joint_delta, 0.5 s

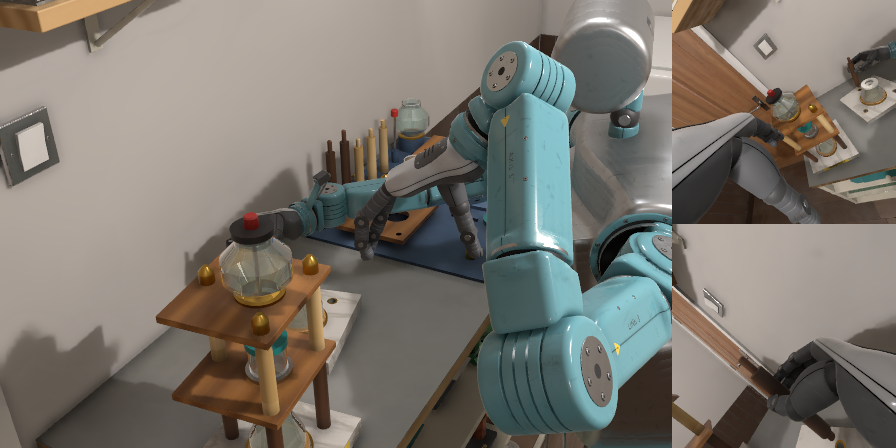R joints 56 29 -45 66 139 -33 -2, 661 -90 158, -2 100 0, 100 2 0, 15, tips 15 31 124, 24 61 125, 6 62 125. L joints 123 64 -48 130 105 -116 68, 341 269 401, 0 0 -100, -100 0 0, 96, tips 15 12 123, 21 -106 124, 4 -106 125. Torso joints 247. Base. Camera 280 1045 878, 17 -85 -50, -98 -17 -6

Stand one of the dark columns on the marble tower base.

R482482514480499489471485t501516495i499491497m500492497 B500500500
